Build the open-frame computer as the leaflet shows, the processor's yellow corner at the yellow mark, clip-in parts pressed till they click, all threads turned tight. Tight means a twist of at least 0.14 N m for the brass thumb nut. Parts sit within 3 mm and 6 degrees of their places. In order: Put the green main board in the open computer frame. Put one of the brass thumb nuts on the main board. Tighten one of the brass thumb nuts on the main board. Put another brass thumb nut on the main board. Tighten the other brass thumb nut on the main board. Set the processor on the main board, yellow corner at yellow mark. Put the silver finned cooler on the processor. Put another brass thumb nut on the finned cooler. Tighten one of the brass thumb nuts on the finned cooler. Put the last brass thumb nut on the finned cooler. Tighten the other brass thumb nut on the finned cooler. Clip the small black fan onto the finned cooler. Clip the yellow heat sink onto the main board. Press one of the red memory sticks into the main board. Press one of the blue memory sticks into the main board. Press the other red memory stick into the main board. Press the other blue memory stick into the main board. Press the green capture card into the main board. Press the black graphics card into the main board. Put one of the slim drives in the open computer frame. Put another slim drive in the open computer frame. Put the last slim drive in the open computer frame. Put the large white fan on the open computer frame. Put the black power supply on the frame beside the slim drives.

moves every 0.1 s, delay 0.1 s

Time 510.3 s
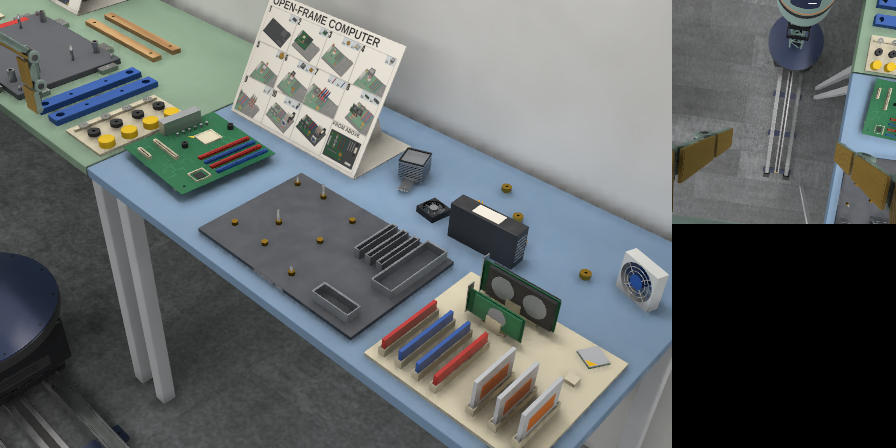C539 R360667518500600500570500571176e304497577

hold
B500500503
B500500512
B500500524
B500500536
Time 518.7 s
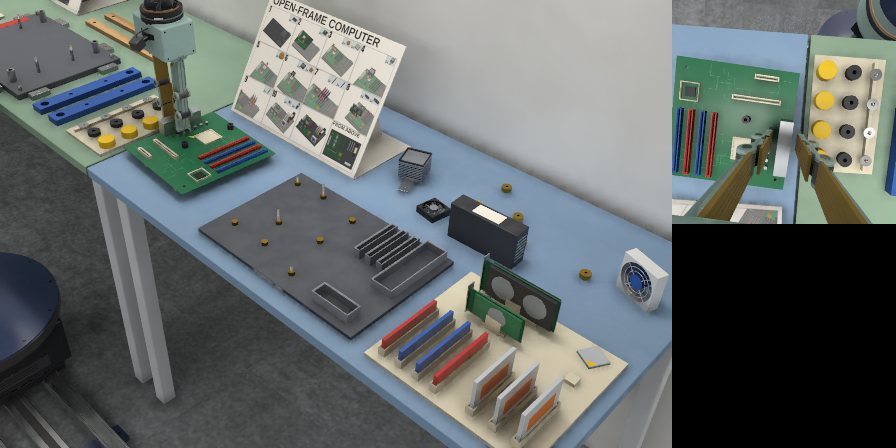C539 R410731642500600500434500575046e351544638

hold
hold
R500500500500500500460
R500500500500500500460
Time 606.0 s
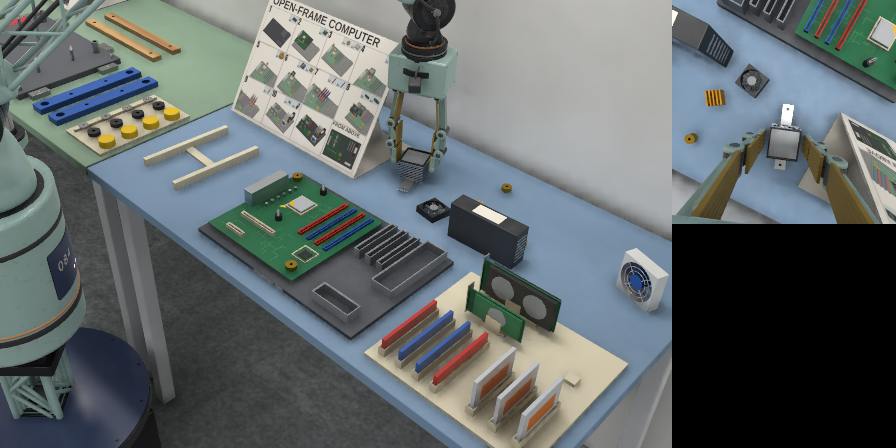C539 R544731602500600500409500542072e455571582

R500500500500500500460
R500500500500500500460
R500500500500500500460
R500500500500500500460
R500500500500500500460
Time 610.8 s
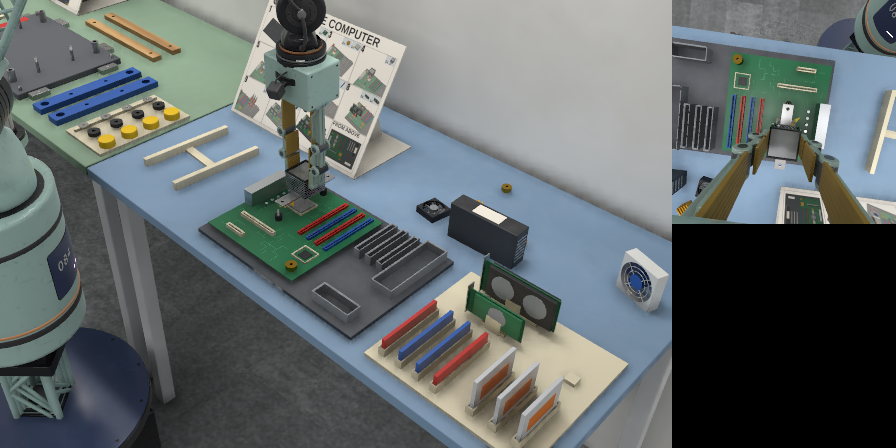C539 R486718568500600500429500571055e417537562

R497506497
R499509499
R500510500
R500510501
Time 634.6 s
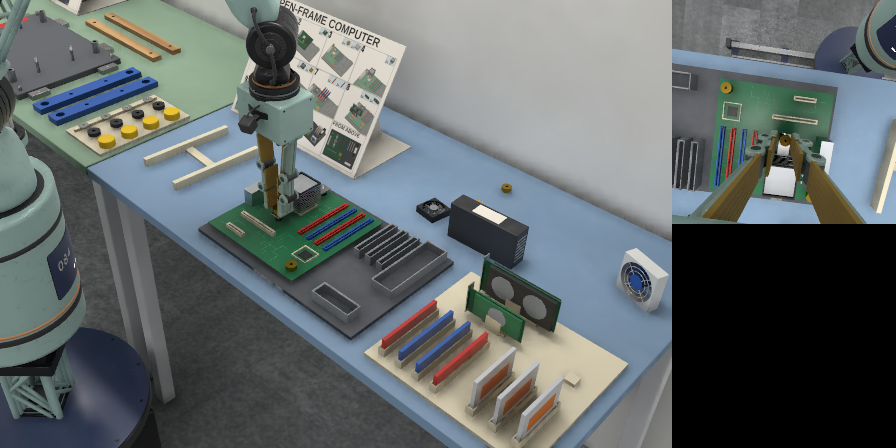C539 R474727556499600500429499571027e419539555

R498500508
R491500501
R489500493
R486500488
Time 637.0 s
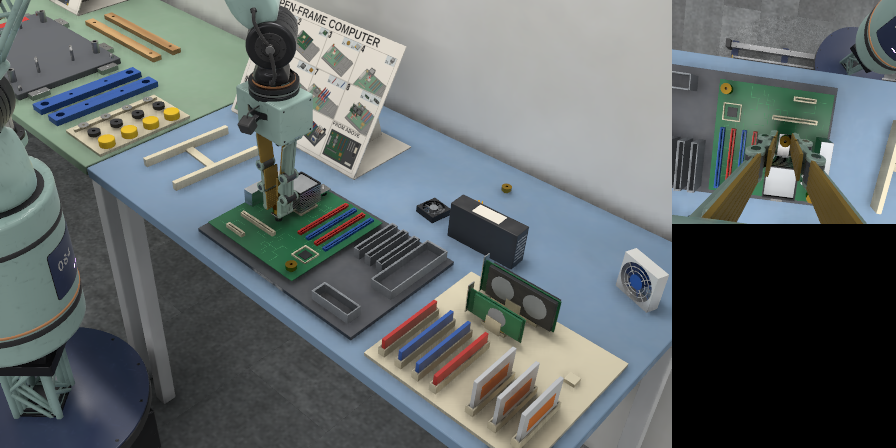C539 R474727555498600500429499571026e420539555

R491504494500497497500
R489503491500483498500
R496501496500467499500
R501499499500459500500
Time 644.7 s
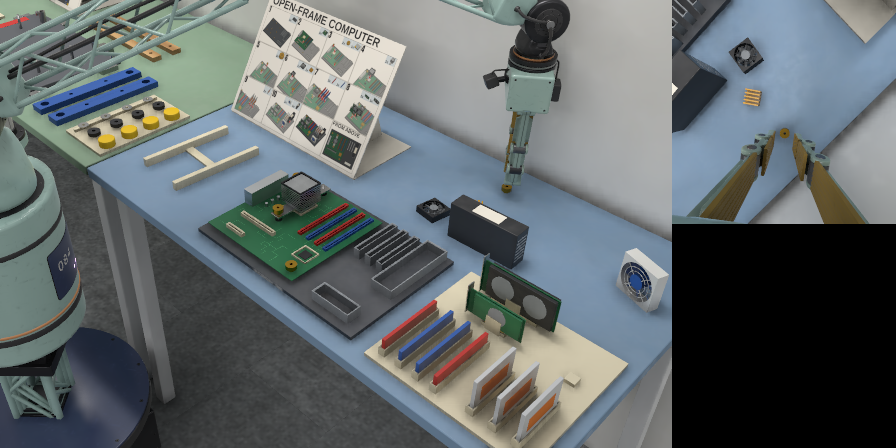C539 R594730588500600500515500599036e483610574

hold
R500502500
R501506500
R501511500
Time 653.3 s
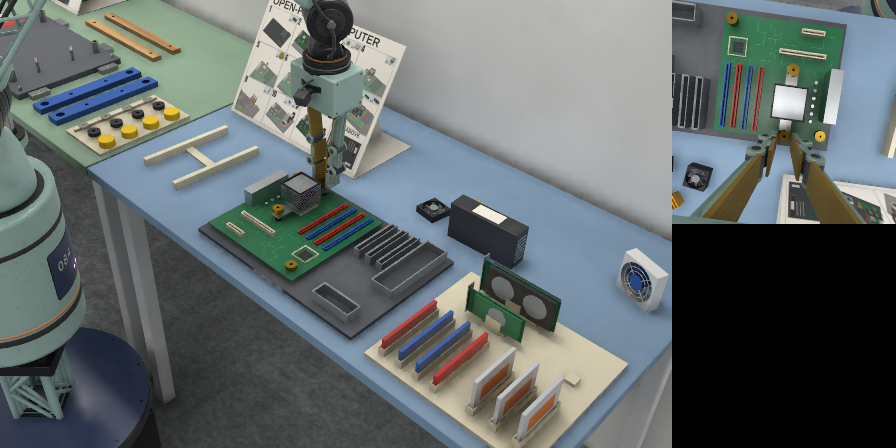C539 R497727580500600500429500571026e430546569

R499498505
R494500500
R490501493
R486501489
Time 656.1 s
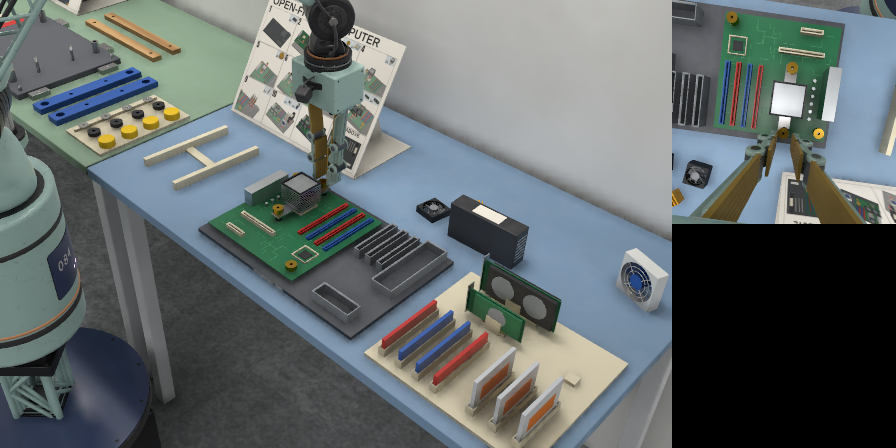C539 R496727580500600499429501571027e429545570

R485500488
R491500489
R499500491
R507500498
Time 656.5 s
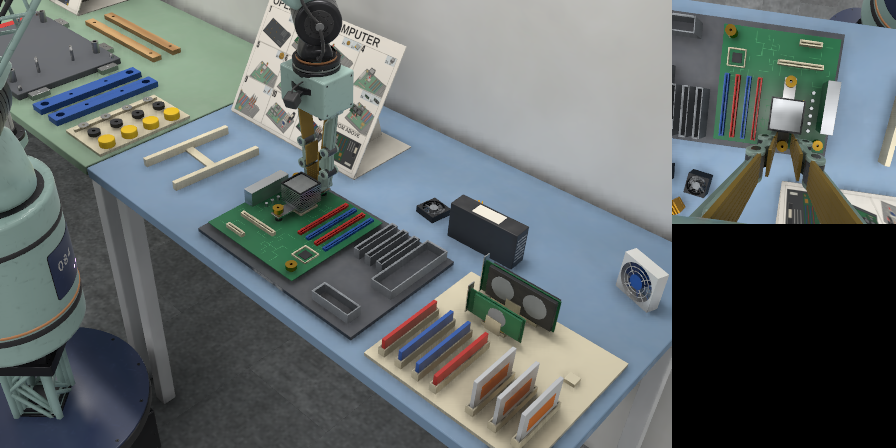C539 R493727576500600500429500571026e427544567

R511500505
R513500511
R514501512
R508501511
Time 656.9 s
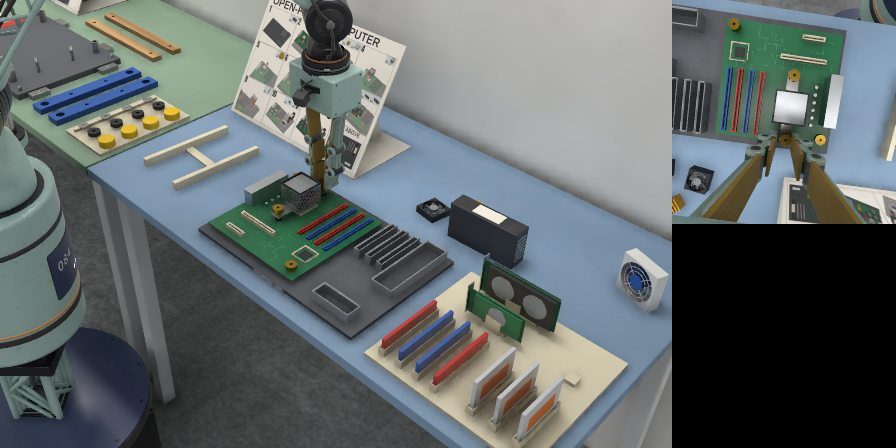C539 R496726578499600500429499571026e429546568

R500500509
R492500503
R489500495
R486500489
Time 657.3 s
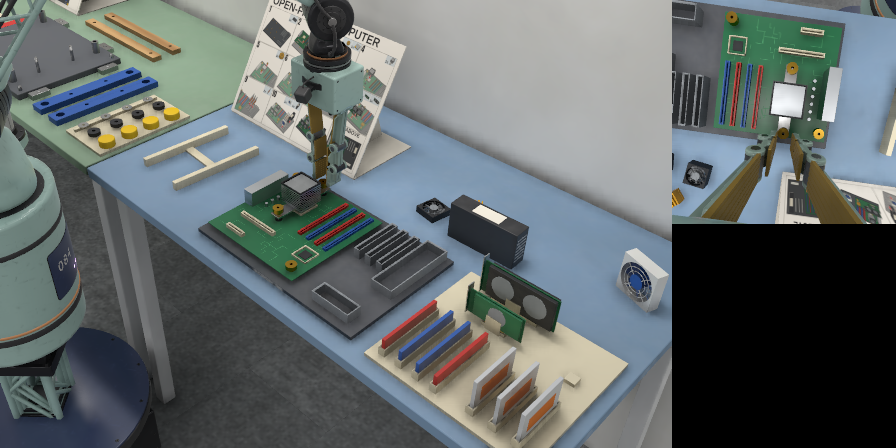C539 R497727580500600499429501571027e430546570

R485500488
R491500489
R499500491
R506500497
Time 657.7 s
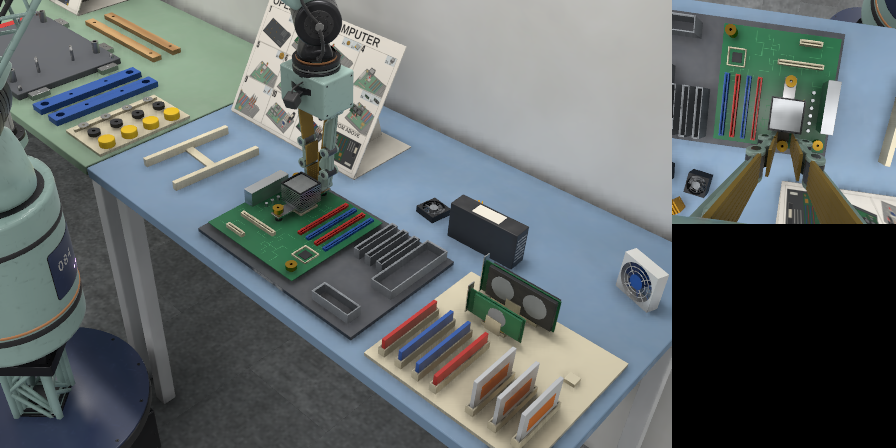C539 R493727576501600500429501571026e427544567

R511501505
R514501511
R515500512
R508500511
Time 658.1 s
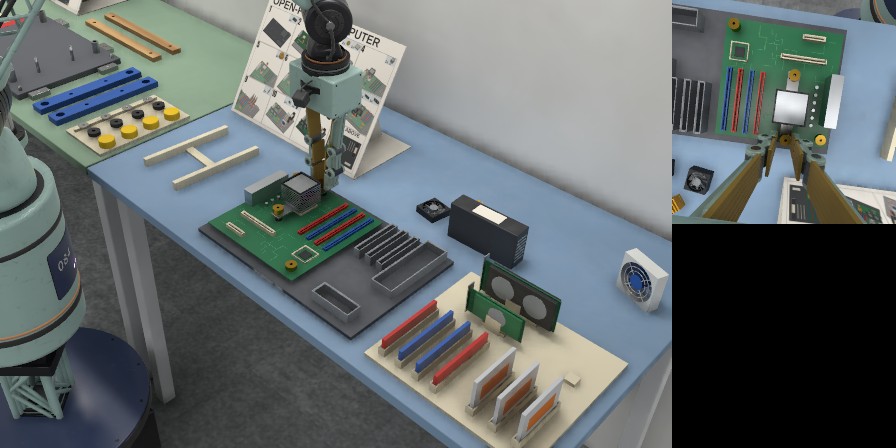C539 R497727579498600500429499571027e430546569

R500500510
R492500503
R489500495
R486500489
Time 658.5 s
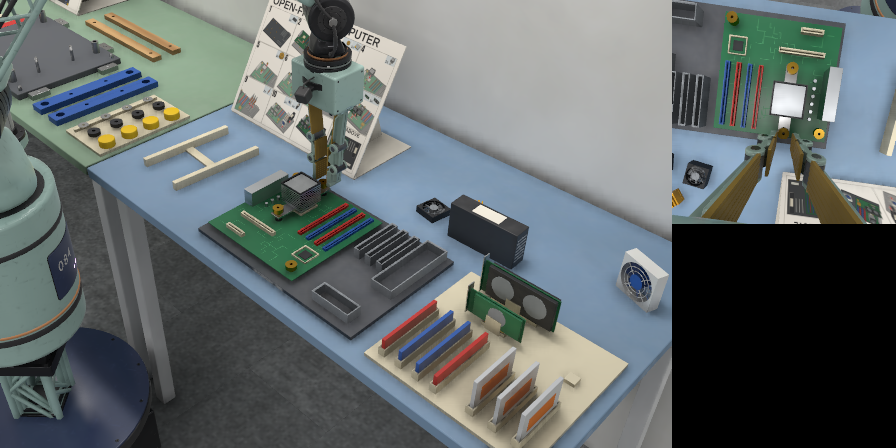C539 R497727580500600499429500571027e430546570

R485500488
R490500489
R500500491
R507500498
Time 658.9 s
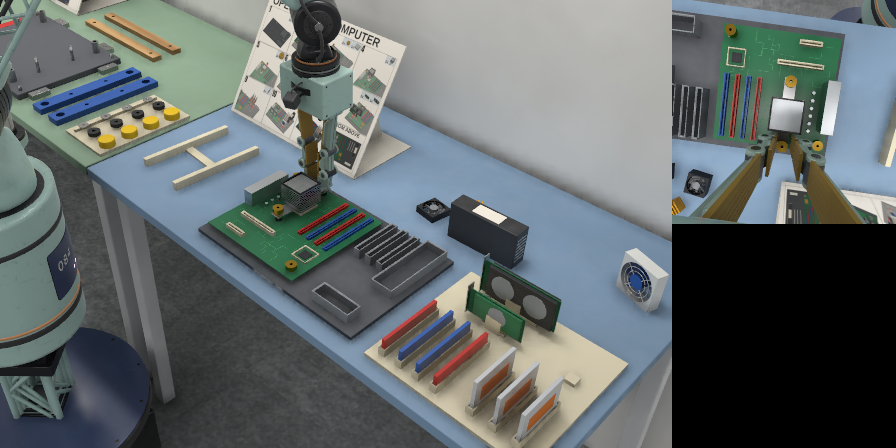C539 R493727576501600500429501571026e427544567

R511500505
R513500511
R514501512
R508502508
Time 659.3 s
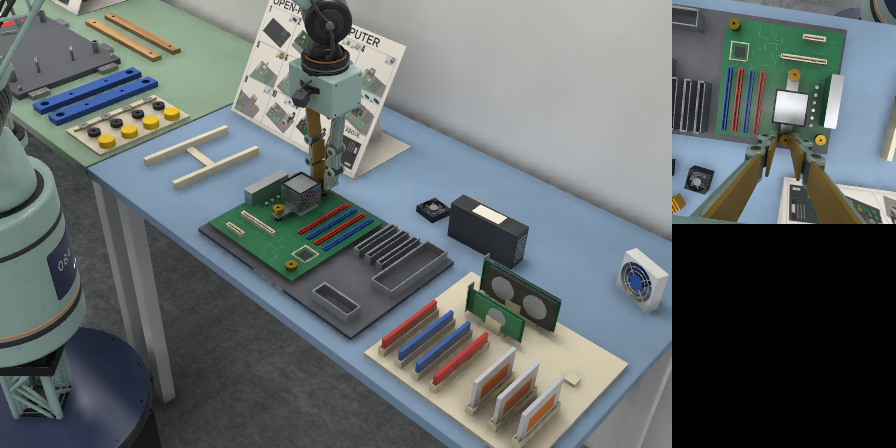C539 R496727578499600500429499571026e429546568

R499503502
R494503499501500498500
R496502499
hold
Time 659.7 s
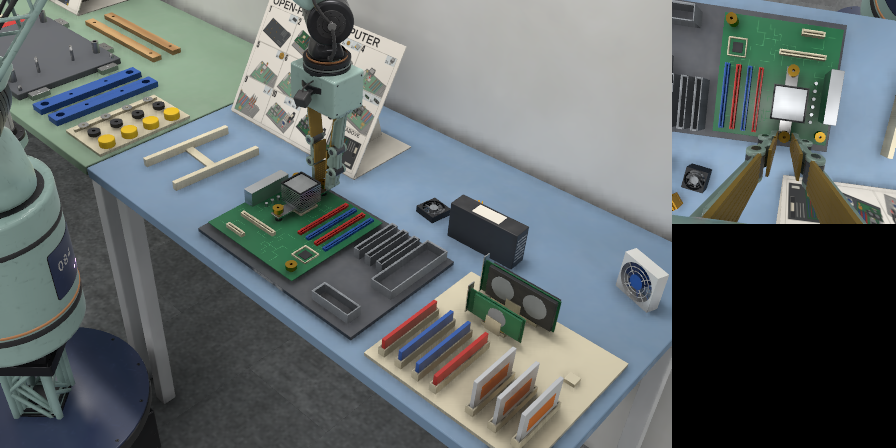C539 R496728579499600500429500571026e430546569

hold
R503498503
R505497505
R503497506
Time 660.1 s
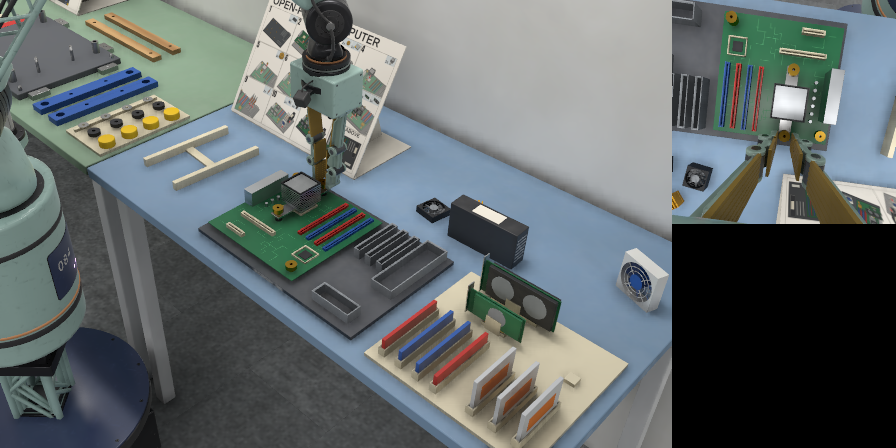C539 R497727580500600500429500571026e430546569

R498499504
R493500498
R488500492
R485500489
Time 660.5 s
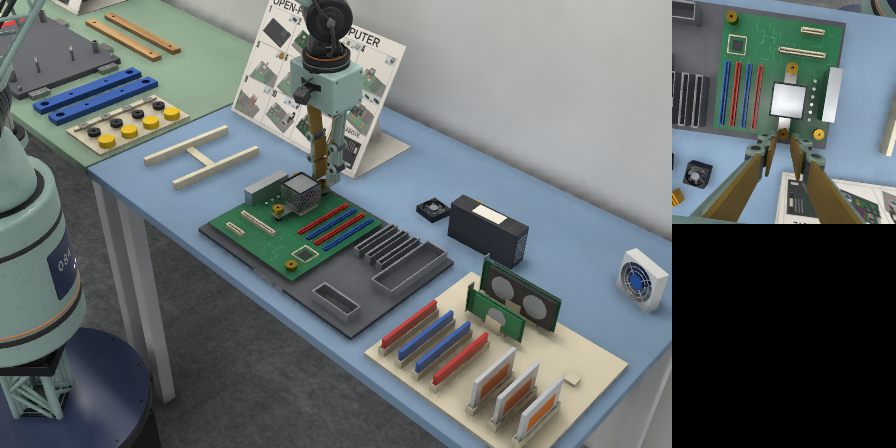C539 R496727580500600500429500571027e429546570

R486501488
R493500490
R501500492
R508500500
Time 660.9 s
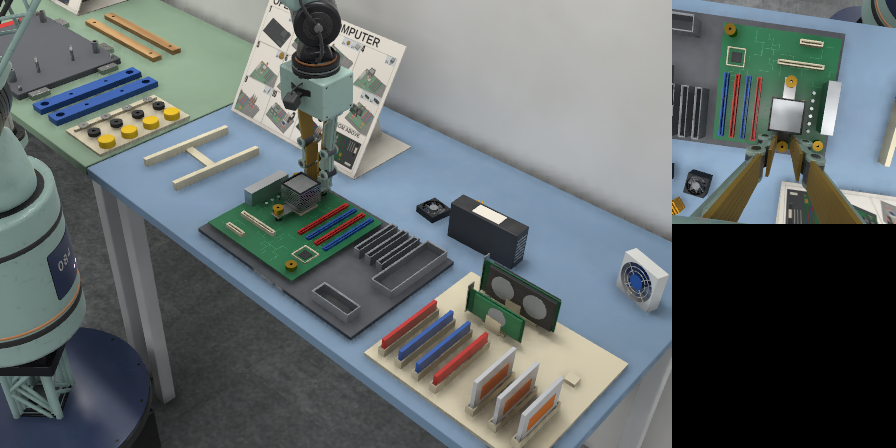C539 R493727575501600500429500571026e427544567

R512501507
R514501511
R513501512
R505500511
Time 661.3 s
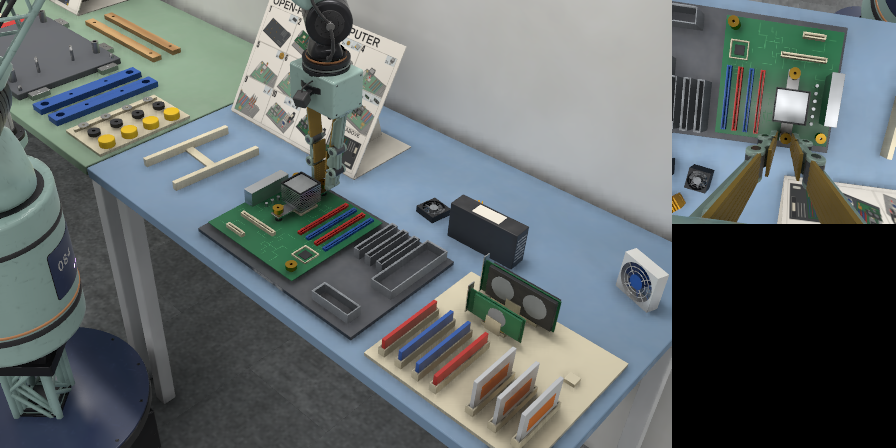C539 R497727578499600500429499571027e430546568

R498500508
R491500500
R488500493
R485500489
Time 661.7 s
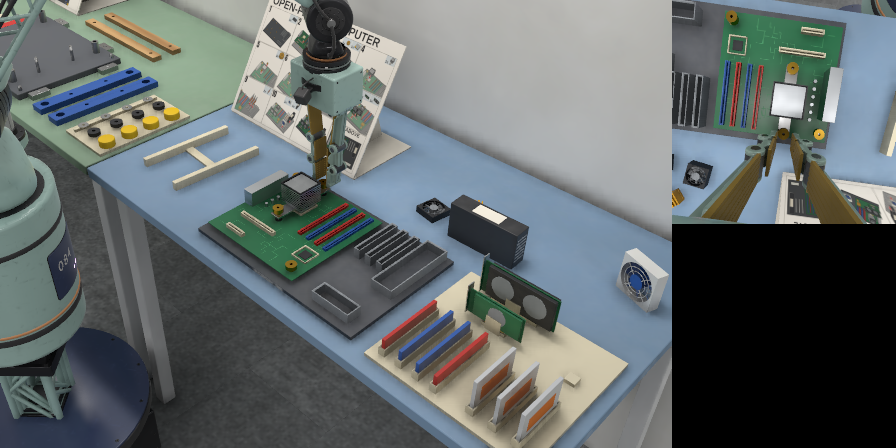C539 R496727580500600500429500571027e430546570

R486500488
R493500489
R501500492
R508500500
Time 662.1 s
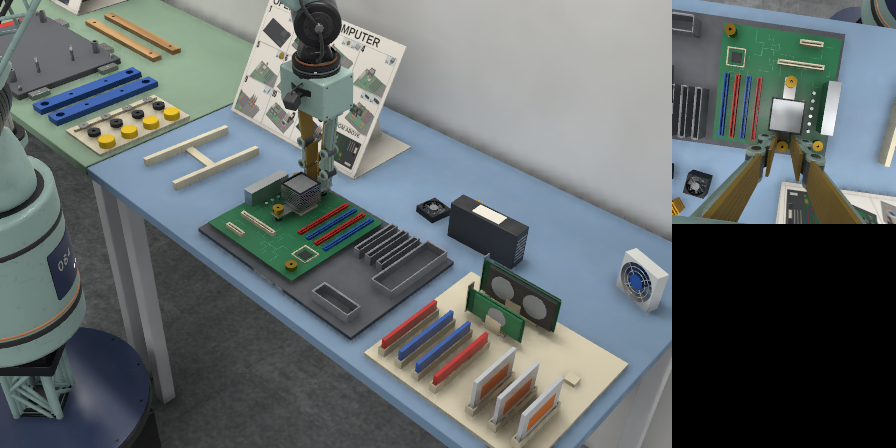C539 R493727575500600500429500571026e427544567

R511500507
R514501512
R513501512
R506501511
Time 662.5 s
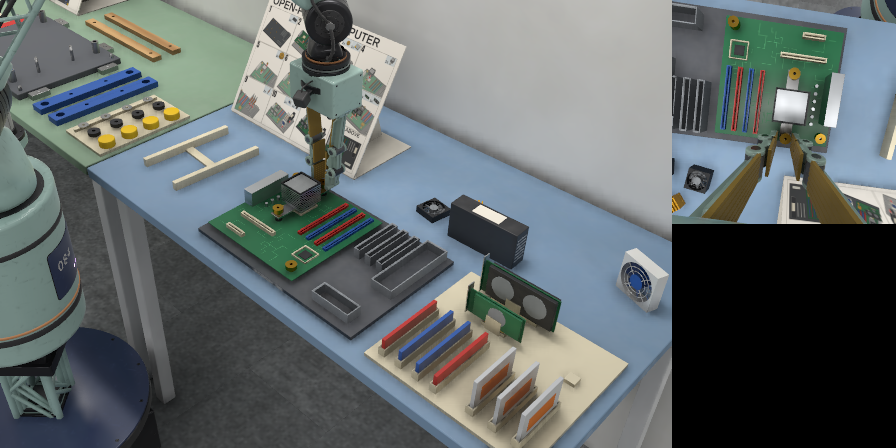C539 R498727579499600500429499571026e430546569

R497500508
R491500500
R488500492
R485500489
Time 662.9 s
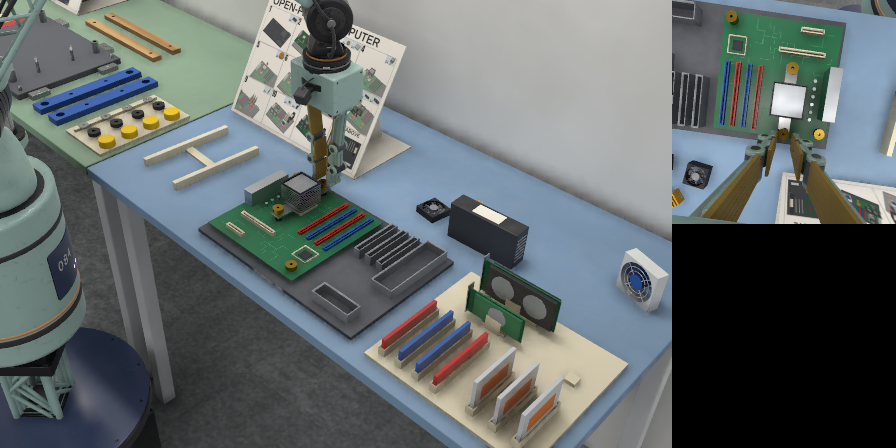C539 R496727580500600500429500571027e430546570

R486500488
R493500489
R501500492
R509500500
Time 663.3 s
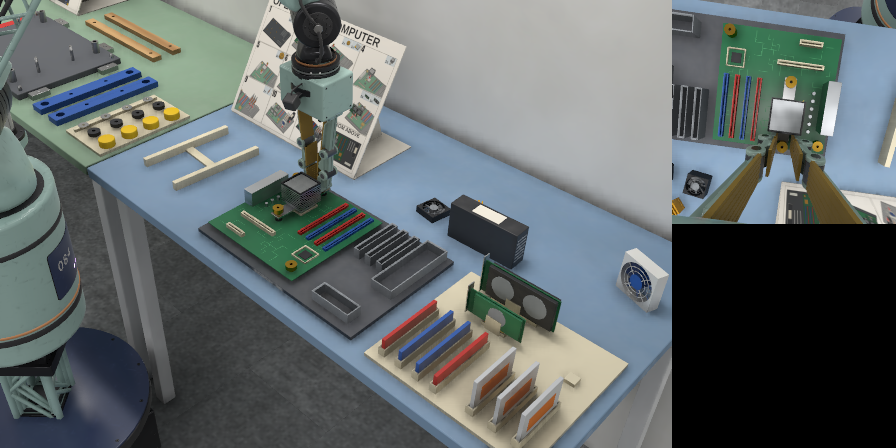C539 R493727575501600500429500571026e427544567

R512500508
R514500512
R513500512
R505501510
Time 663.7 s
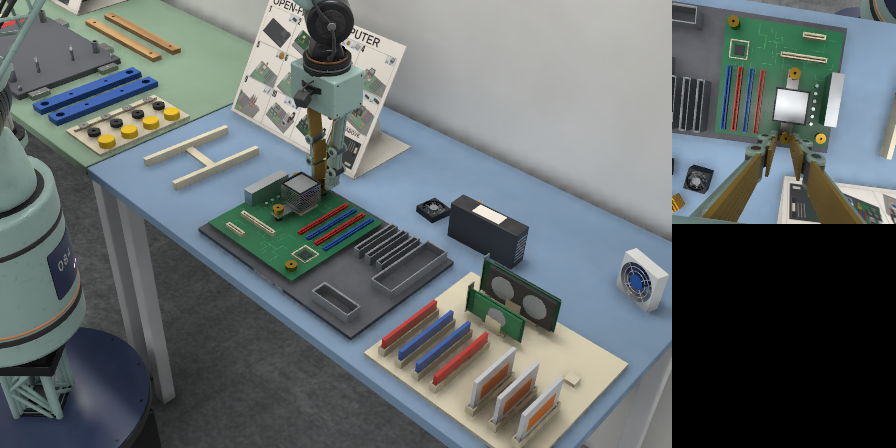C539 R497727578499600500429499571027e430546568

R498501508
R491500500
R488499493
R485499489
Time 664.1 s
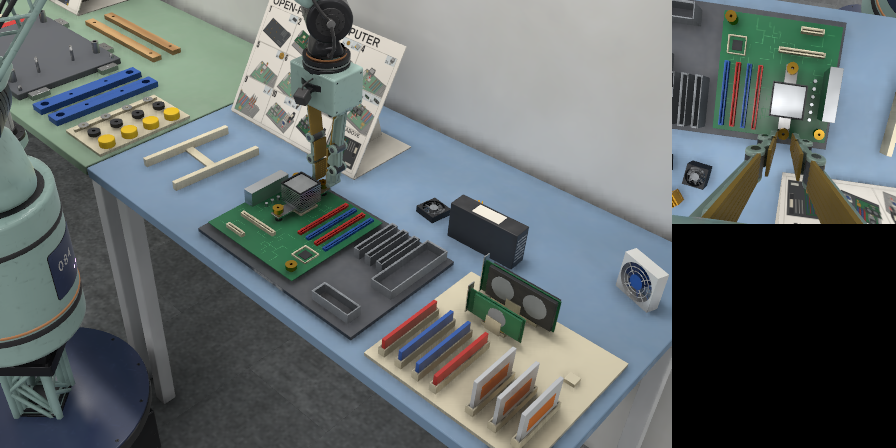C539 R496727580500600500429500571027e430546570

R486500488
R493500489
R501500492
R509500500
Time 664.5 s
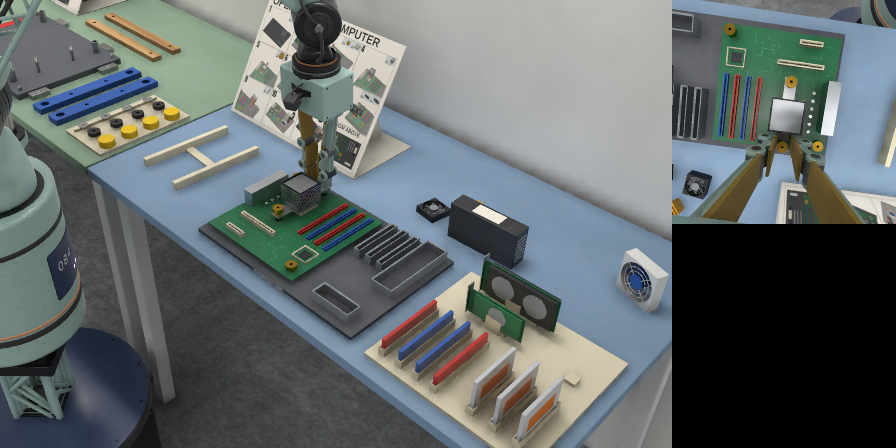C539 R493727575500600501429500571026e428544567

R512500508
R513500512
R513501512
R505501510
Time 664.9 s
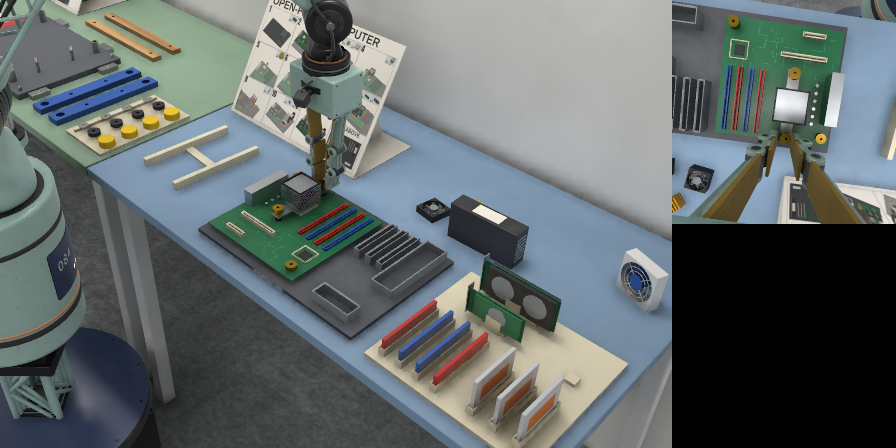C539 R497727578499600500429499571026e430546568

R498501508
R491500500
R488499493
R485499489
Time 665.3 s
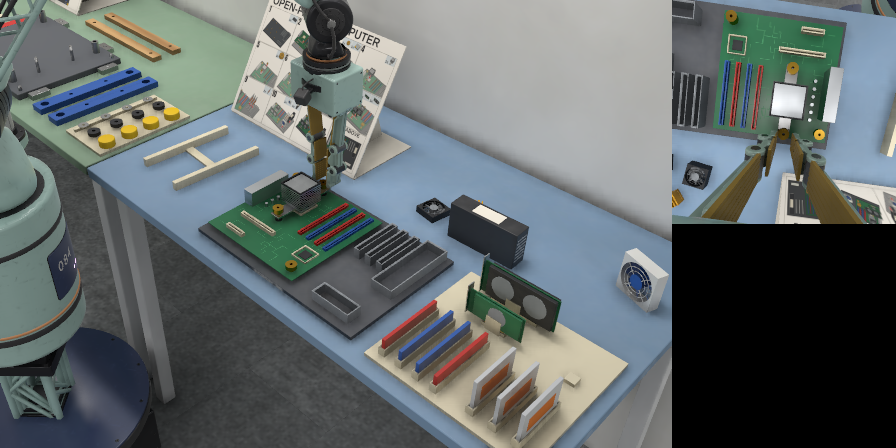C539 R496727580500600500429500571027e430546570

R486500488
R492500489
R502501492
R509501500
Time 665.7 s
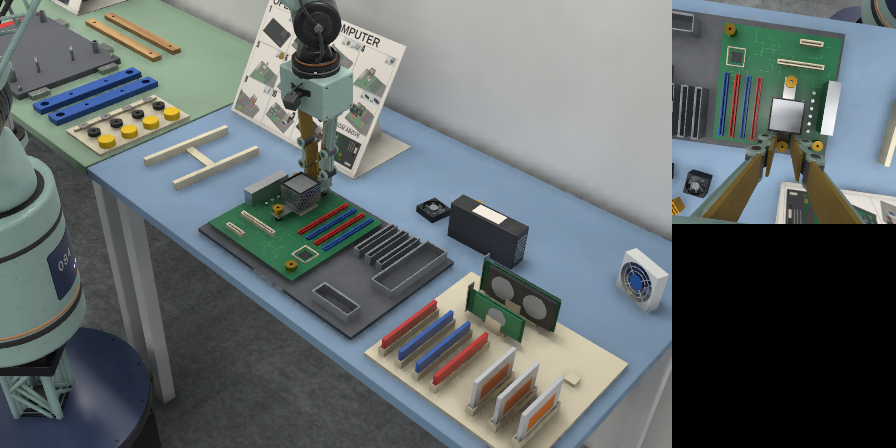C539 R493727575500600501429500571026e427544567

R512501507
R513500511
R513501511
R506503508
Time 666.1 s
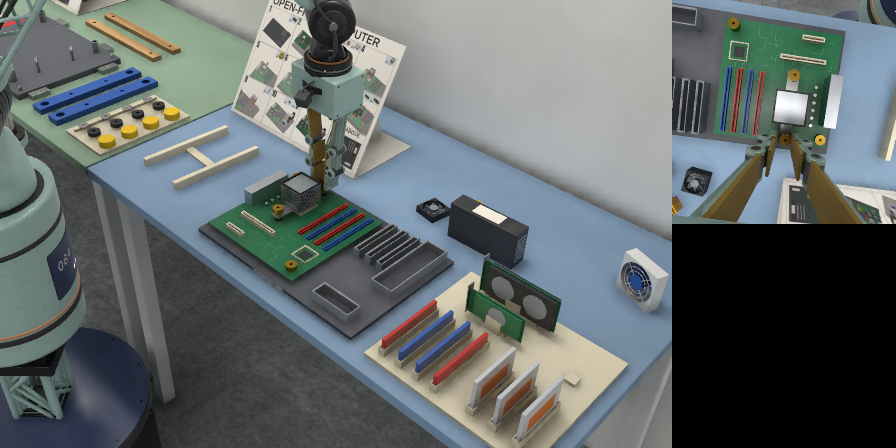C539 R497727578497600500429498571027e430546568

R497506502500497497500
R494505500500483498500
R495505500500467499500
R496504500500458500500
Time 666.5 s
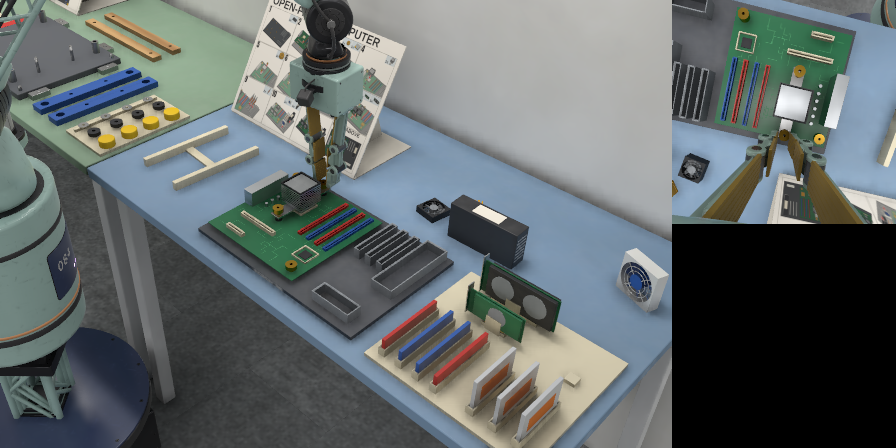C539 R497727580499600500419500559025e430546569

R496504499500457500500
R497504499500457500500
R497504499500457500500
R498503499500469499500
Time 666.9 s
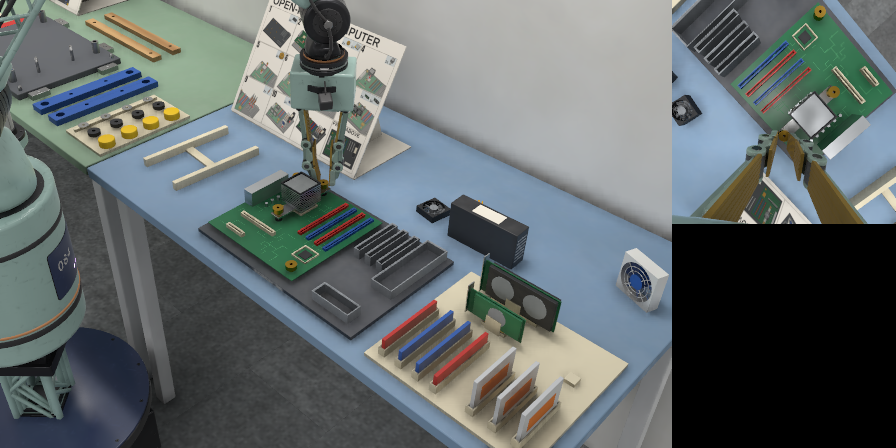C539 R495727580499600500400499501025e429546569

hold
R500503499500497500500
hold
hold
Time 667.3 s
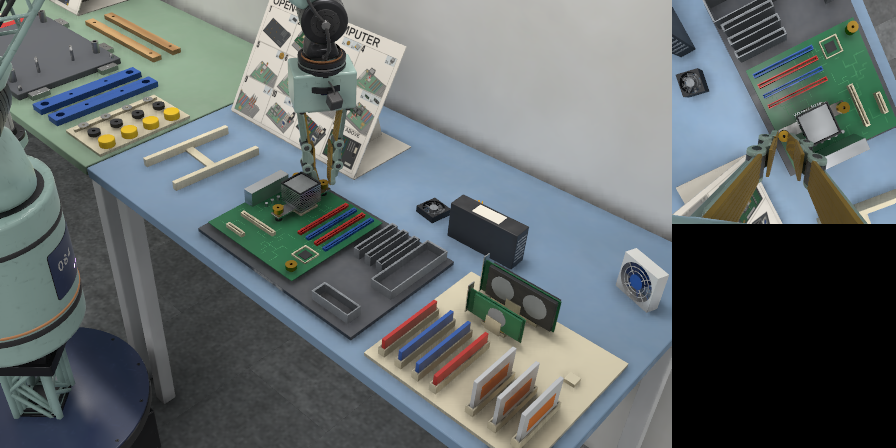C539 R495727580500600500402500480025e429546569

R500502500500502500473
R501502500500505499500
R502502500500519499500
R502503499500534500500
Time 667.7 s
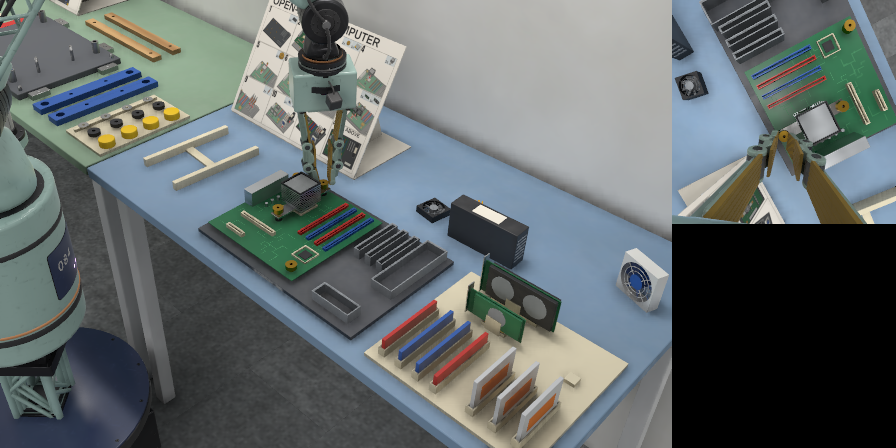C539 R495727580500600500401500486019e429545569

R501506499500542501500
R502504499500543500500
R502504499500543500500
R503504498500544500500
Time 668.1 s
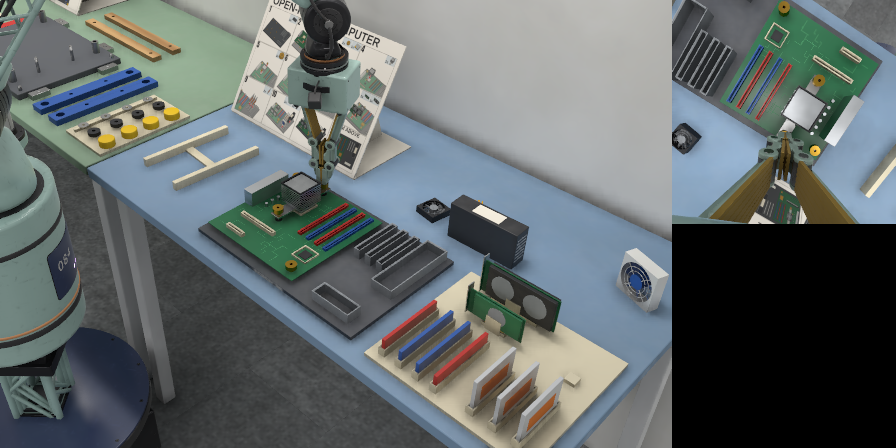C539 R496727579500600500413500550000e429546569

R503504498500543500500
R502504497500543500500
R501504497500543500500
R501504496500543500500
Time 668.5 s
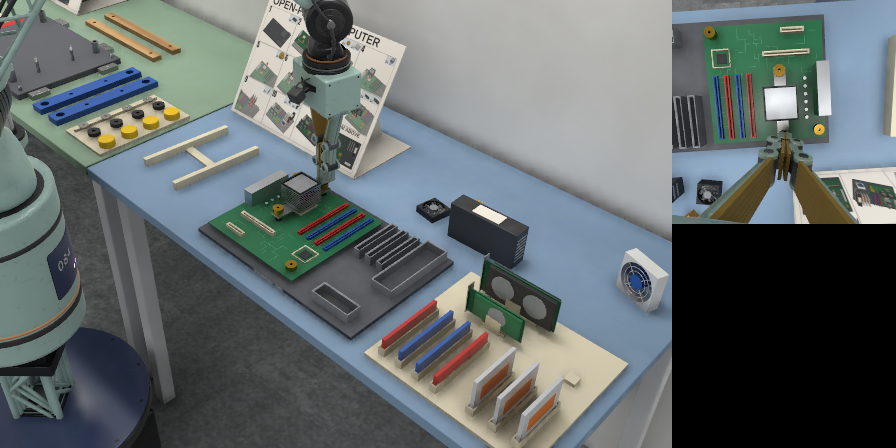C539 R497727579500600500452500588000e430546569

R500504497500538500500
R500504498500523500500
hold
hold
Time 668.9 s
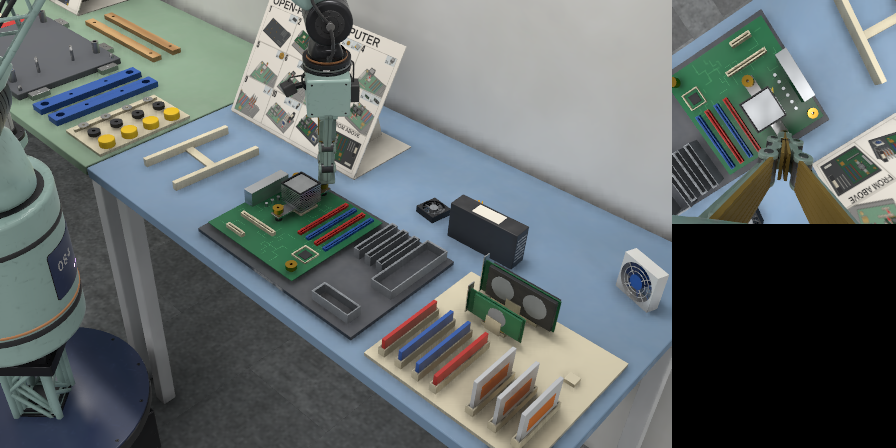C539 R497727578500600501493499600000e430546568

R500504499500504500500
R500504499500509500500
R499504498500512500500
R499504498499512500500
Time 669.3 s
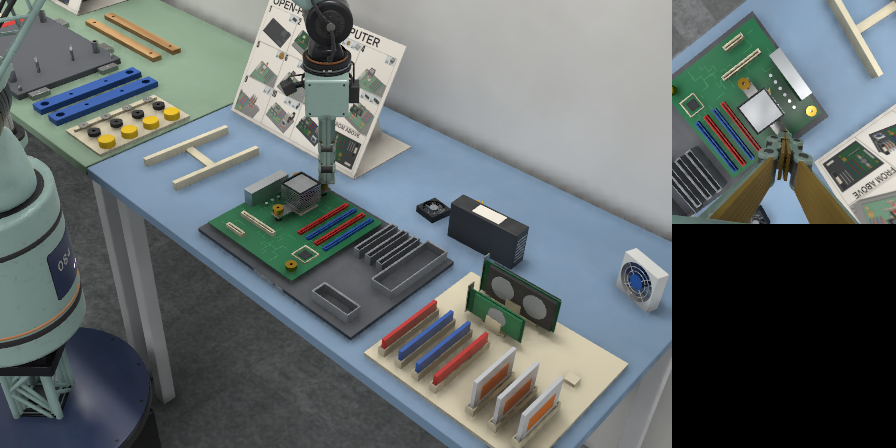C539 R497727578500600501502499600000e430546568

R499504498499512500500
R499504499500511500500
R500504499500507500500
R500504500500503500500
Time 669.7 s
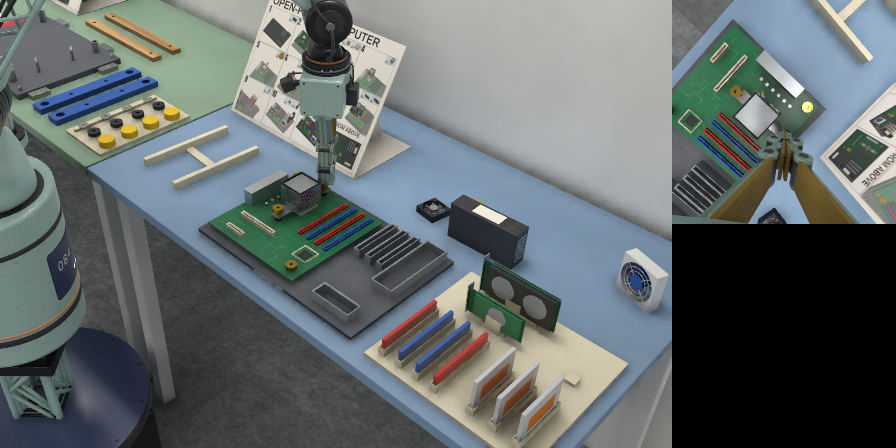C539 R497727577500600500518500598000e430546568

R500504500
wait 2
R500503500
R500501500
R500498500
R500494500500500500522
R499490501
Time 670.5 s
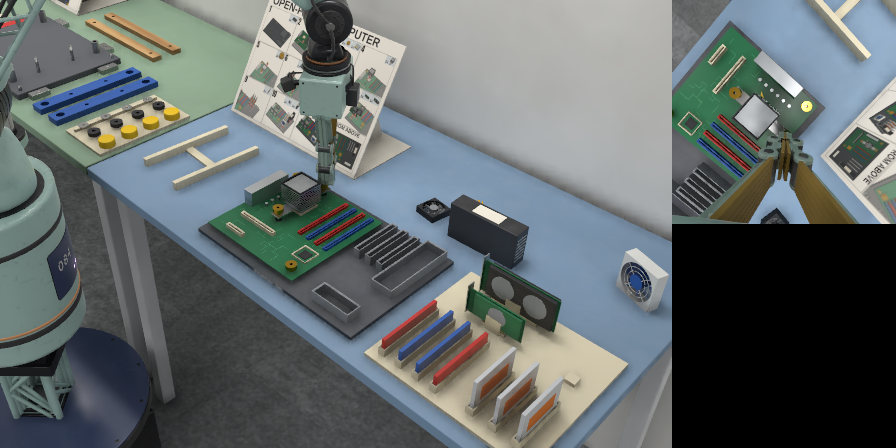C539 R497727577500600500519500598000e430546568

R500488501
R500491500
R500494500
hold
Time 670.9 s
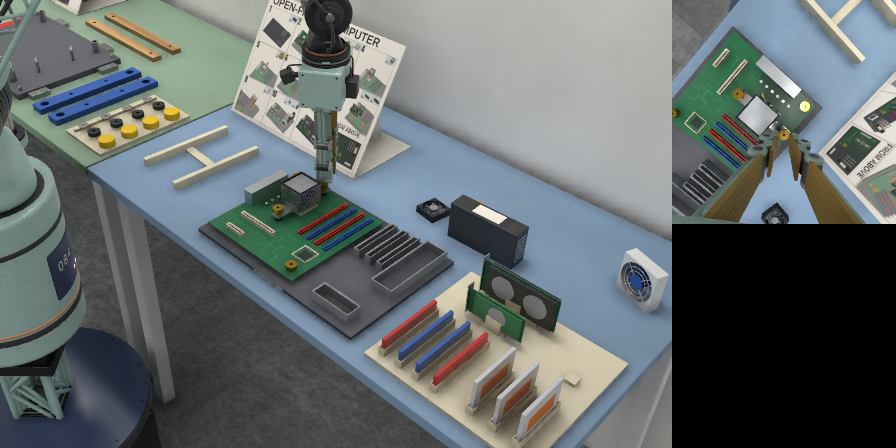C539 R497722577500600500519500598028e426543568

hold
R501500500
hold
hold
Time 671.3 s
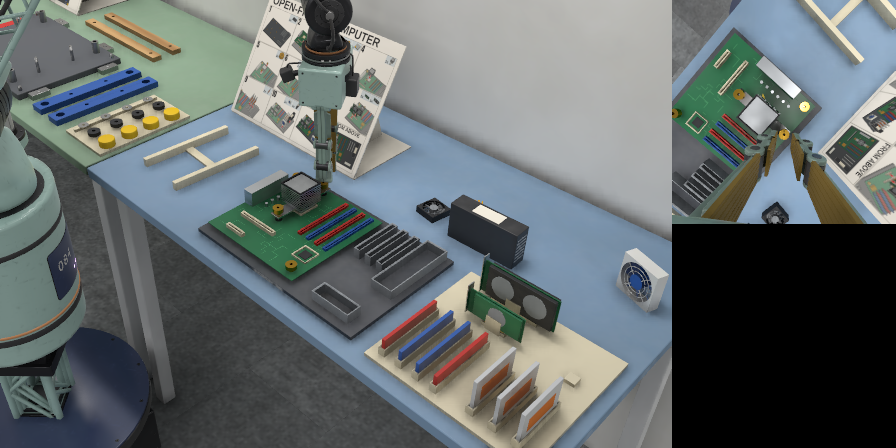C539 R497722578500600500519500598028e426543568

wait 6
R500500500500497500500
R499500500500492500500
R499501500500484500500
R499501501500477500500
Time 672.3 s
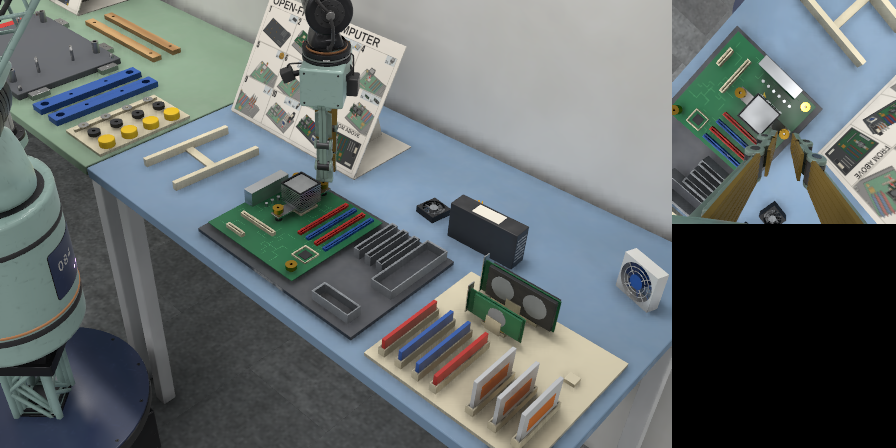C539 R497722578500600500514500599028e426543568

R500502501500471500500
R499501501500468500500
R499501501500466500500
R499501502500466500500
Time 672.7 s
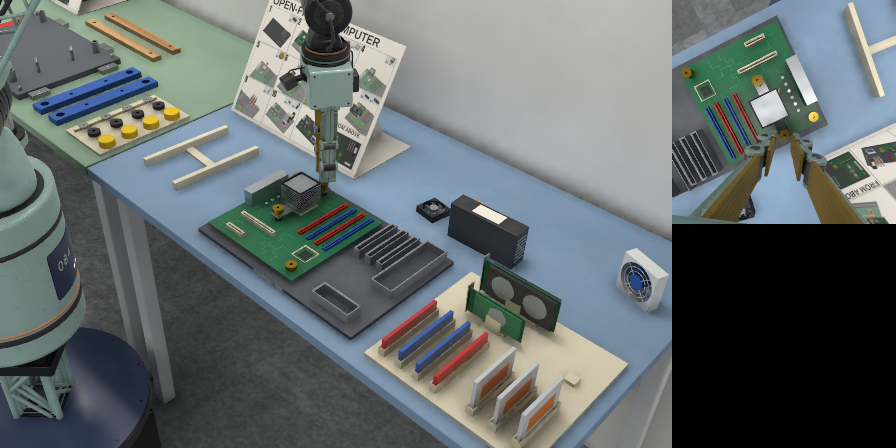C539 R496723578500600500475500597028e426544568

R499502502500466500500
R499502501500466500500
R499501501500466500500
R499501501500466500500
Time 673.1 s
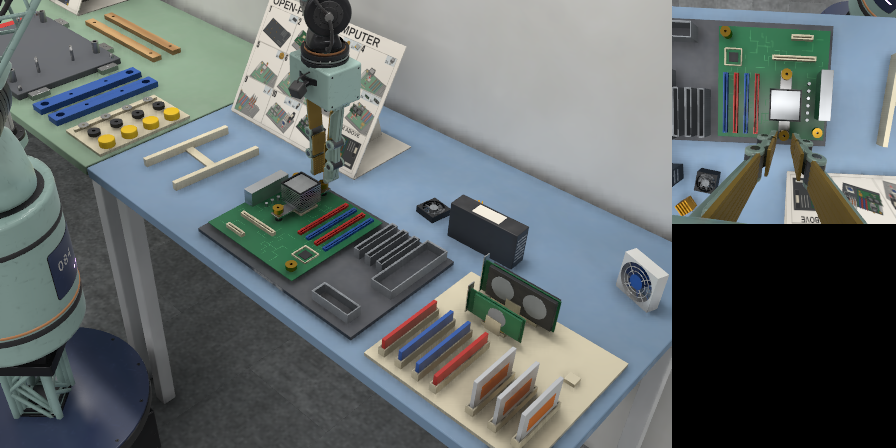C539 R496723579500600500427500568028e427544568

R499502501500466500500
R499502501500466500500
R499502501500468500500
R499502501500470500500
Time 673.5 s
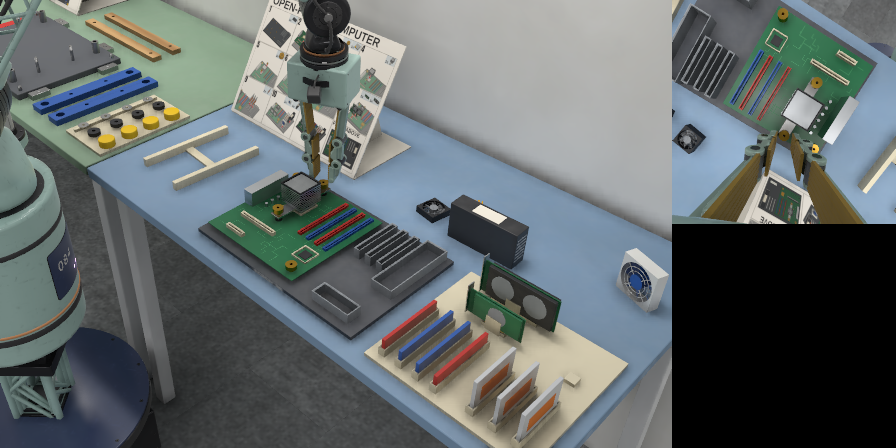C539 R496724579500600500403500525028e427544569

R499504501500476500500
R499506500500484500500
R499508500500492500500
R500508500501497500500
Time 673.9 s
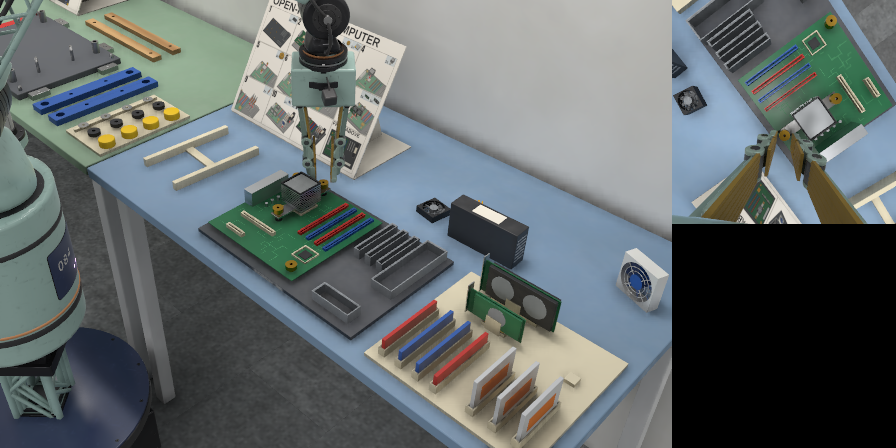C539 R495725579500600500400500496028e428545569

R500506500
R500504500500500500472
R500502500
hold
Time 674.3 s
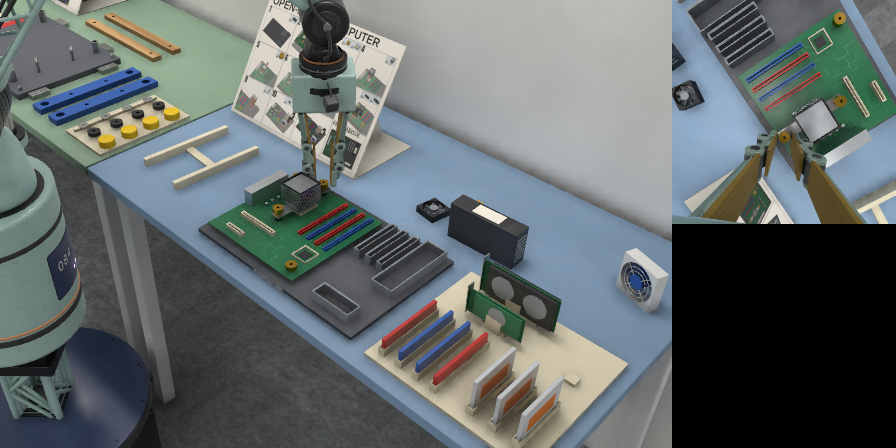C539 R495728579500600500400500493028e430546569

hold
hold
hold
R500500500500503499500
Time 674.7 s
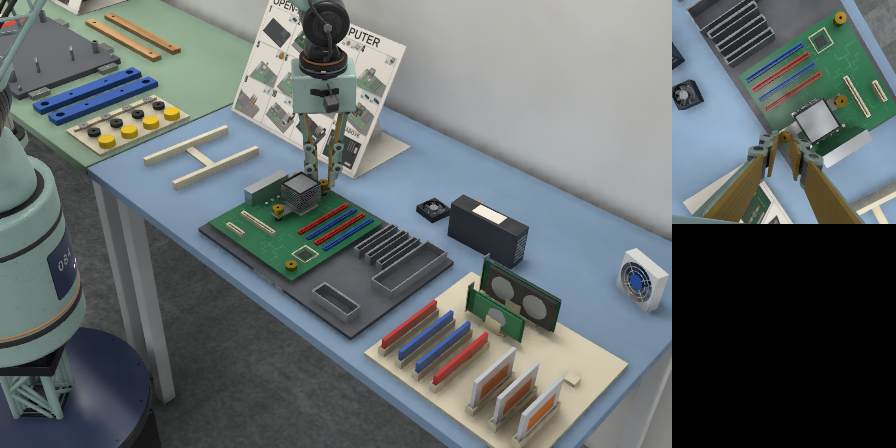C539 R495728579500600500400500493021e430546569

R501500500500517499500
R502500500500532500500
R503500499500541501500
R502500499500542500500
